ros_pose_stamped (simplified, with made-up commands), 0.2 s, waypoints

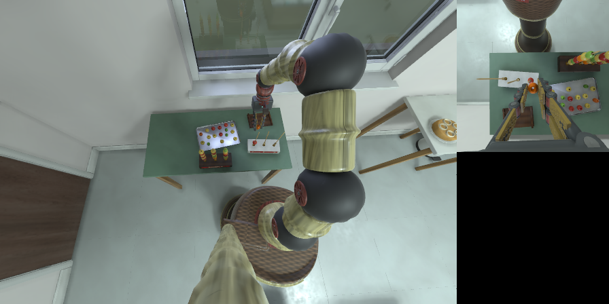R 515 124 295, -25 -7 -96, -27 96 0, 23. Base. Camera 33 204 1083, 35 6 -93, 18 -98 0
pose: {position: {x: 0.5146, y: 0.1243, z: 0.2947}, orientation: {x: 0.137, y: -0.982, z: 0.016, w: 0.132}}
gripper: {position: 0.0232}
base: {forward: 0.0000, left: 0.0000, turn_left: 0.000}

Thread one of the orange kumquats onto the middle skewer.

pose: {position: {x: 0.5151, y: 0.1102, z: 0.2967}, orientation: {x: 0.136, y: -0.981, z: 0.018, w: 0.134}}
gripper: {position: 0.0188}
base: {forward: 0.0006, left: 0.0002, turn_left: 0.000}
